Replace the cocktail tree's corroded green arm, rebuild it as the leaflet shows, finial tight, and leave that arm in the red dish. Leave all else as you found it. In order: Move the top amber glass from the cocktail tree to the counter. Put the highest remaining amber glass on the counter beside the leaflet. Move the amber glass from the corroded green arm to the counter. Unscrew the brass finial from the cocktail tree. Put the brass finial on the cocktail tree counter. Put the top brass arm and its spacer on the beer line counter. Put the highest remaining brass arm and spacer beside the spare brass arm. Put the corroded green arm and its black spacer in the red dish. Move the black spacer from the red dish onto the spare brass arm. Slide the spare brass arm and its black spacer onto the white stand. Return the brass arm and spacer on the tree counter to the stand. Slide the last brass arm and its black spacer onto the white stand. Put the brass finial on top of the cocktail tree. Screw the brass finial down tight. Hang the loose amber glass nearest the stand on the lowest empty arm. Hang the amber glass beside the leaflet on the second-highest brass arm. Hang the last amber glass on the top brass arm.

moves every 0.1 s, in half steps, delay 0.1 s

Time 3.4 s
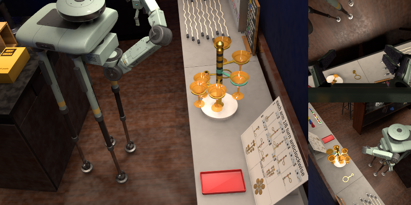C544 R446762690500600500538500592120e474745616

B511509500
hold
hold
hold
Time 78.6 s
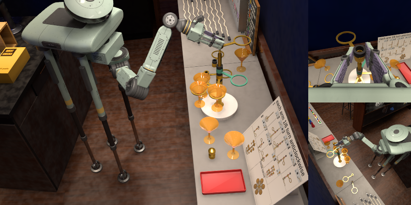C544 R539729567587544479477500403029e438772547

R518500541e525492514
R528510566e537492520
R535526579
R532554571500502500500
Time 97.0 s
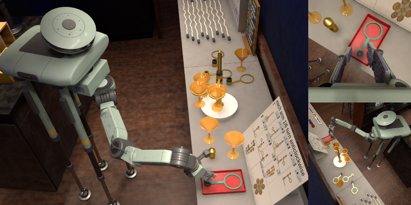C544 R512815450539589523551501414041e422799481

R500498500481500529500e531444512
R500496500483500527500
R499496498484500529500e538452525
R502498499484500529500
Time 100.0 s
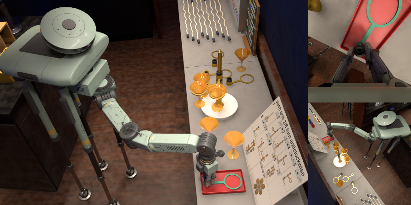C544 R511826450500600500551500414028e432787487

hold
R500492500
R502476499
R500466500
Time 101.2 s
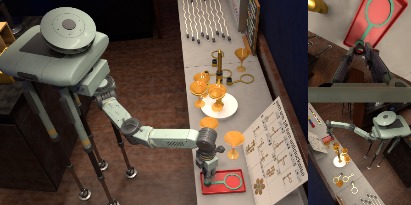C544 R511818451501600498551498414028e431782487

R469480540487500482500
R462474553486500478500
R457470563481500474500
R453466569480500473500
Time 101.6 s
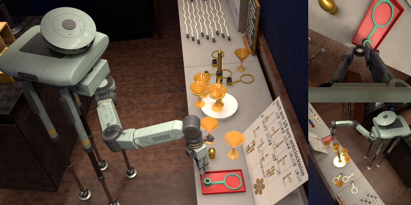C544 R503812462517597485549478416028e408782479

R450466571480500473500
R452466570480500472500
R454466576482498471500e422510498
R454466586482498471500e431510501
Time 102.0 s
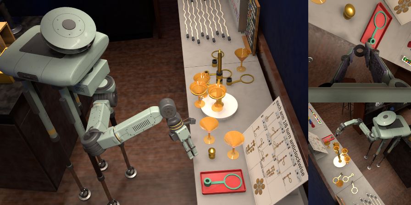C544 R493805478538588470542455421028e387783477

R459470594486498473500e450506502
R469474597494498478500
R477480601499498481500
R485484605504496485500
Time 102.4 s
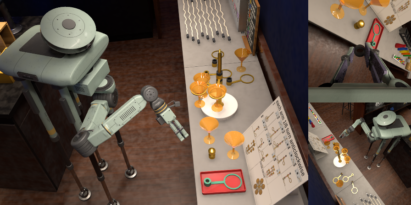C544 R485799499553577464533442426028e380783478

R494488608509494489500
R503494609514494492500
R508498610518494494500
R510498609519492496500
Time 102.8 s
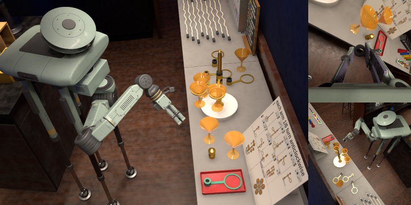C544 R485797525560576475533448421028e388779478

R511498611520492498500
R512500608520492498500
R512500608522492496500
R511500611522492496500e576488516
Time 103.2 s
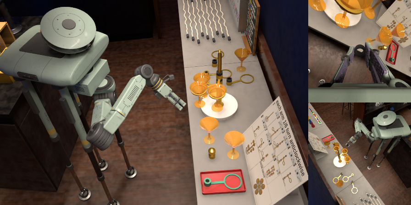C544 R487797546562577488536458416028e403775480

R512500608519492496500e579490520
R511500611519492496500e589498524
R510500609520492498500e588498530
R510500609520492498500e580490536
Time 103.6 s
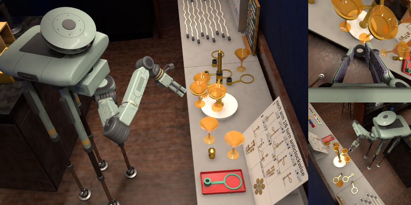C544 R490798574564576505540472413028e423773486

R515500605519492499500e574484540
R519502605517492500500e576484546
R525508603514494505500e578480557
R532514602511496512500e581480567
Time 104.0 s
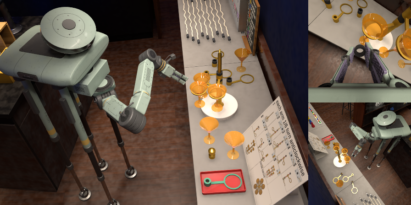C544 R494798594563576515544481412028e440768497

R542520595506496518500e582486576
R550526590500496524500
R558530579496498528500
R562532571492500530500
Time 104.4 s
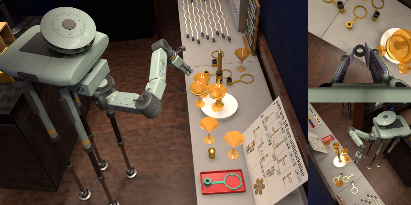C544 R506805616545588516549491413028e457765516

R564534560489500533500
R562534551489500533500
R561534547487500534500
R561534547487500534500
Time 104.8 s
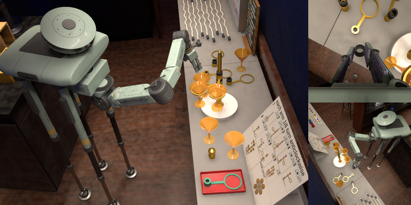C544 R518811626523597509550496414028e470767538

R559534546488500531500
R555536542487500529500
R540536528490500520500
R523534515495500511500
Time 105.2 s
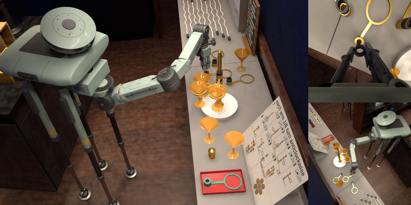C544 R529820636501600500551499414028e477773562

R511522502
hold
R502500499
hold
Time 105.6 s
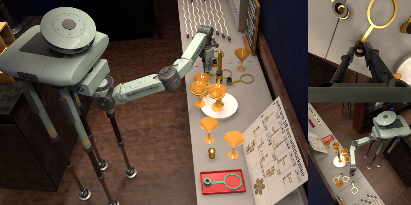C544 R530822636500600500551500414028e477775564

hold
hold
R497512500
R497522500
R500524500500502500500
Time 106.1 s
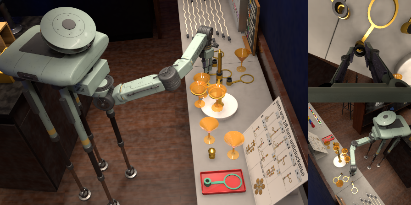C544 R529824636500600500551500414028e478776563

R500518500
R498512501
R500504500
hold
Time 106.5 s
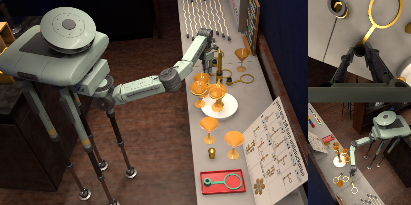C544 R529827636500600500550500413028e478777563

hold
R500502500500500500521
hold
R500500500
hold
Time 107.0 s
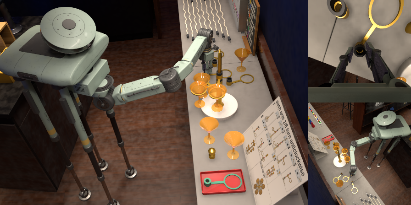C544 R529827636500600500550500413042e478777563

hold
hold
R500490500
R500470500
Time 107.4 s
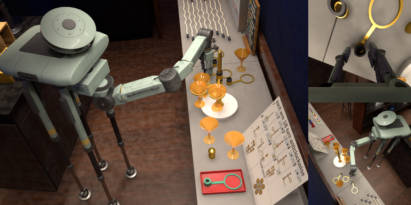C544 R529826636500600500550500413049e478777563

R499454498502500496500
R496450498507500485500
R495462496512502476500
R492484496516502471500
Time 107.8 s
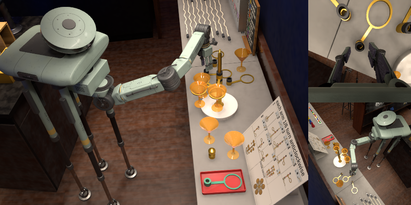C544 R529816636511599505549499413049e476771557

R492498496518502470500
R492504496519500469500
R492504496518500467500
R491502494516502468500
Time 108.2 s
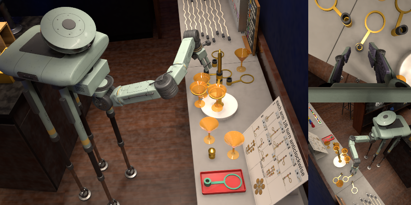C544 R527817635534592518548499413049e472770541

R491502494518502470500
R491502494519502469500
R494504495519502469500
R492504496516500468500
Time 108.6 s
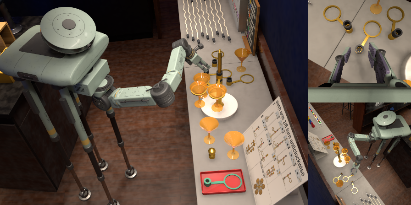C544 R525817634558576530546499411049e468771529

R491502494515500469500
R491500494516502471500
R494502495515502477500e490518473
R496502498510500483500
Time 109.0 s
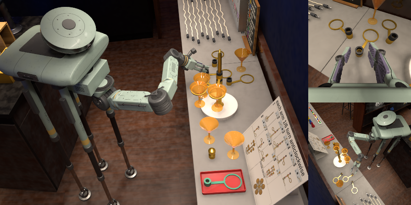C544 R523817633571560536546500411049e465775521

R499500498505500489500
R500500500
R500500500
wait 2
R508516504
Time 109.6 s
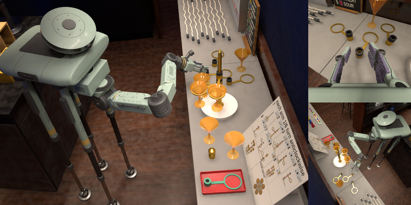C544 R523817633574556538546500411049e465776520

R516532508
R521544512
R524546512
R521540512
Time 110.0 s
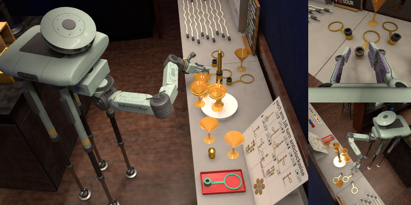C544 R527826635574556538546499411049e468782523

R516530508
R508518504
hold
hold
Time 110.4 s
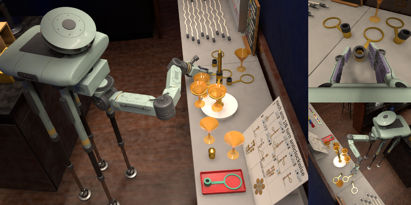C544 R529830636574556538546499411049e469786525

hold
R500500500501500502460
R500500500501500502460
R500500500500500500460
R500498500500500500460
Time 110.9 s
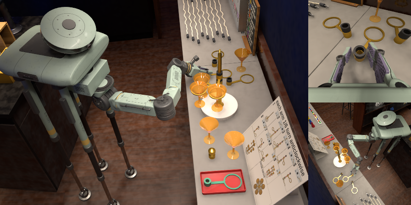C544 R529830636573556538546500411039e469786524

R500500500500500500465
hold
hold
hold
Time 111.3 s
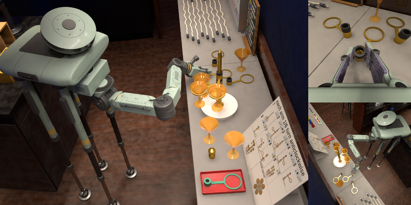C544 R529830636573556538546500411029e469786524

R500494500e498490497
R500484500e497484500
R500472500e496482498
R500466500e496478501
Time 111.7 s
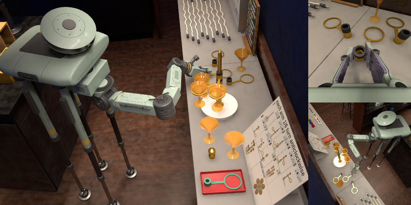C544 R529828636573557538546500411029e469783524

R500468500e496480501
R500472500e496486498
R500482500e497490500
R500492500
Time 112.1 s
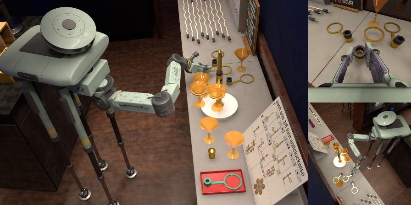C544 R529822636573557538546500411029e468780524

R500496500500498497500
hold
hold
R487490499
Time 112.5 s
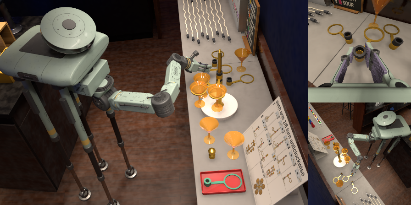C544 R529821636573556538546500411029e468780524

R470478500
R456464500
R450458499
R457464499
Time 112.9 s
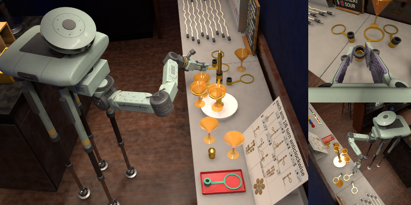C544 R521815636574556538546500411029e466775523

R470476500e491476501
R486488501
hold
hold
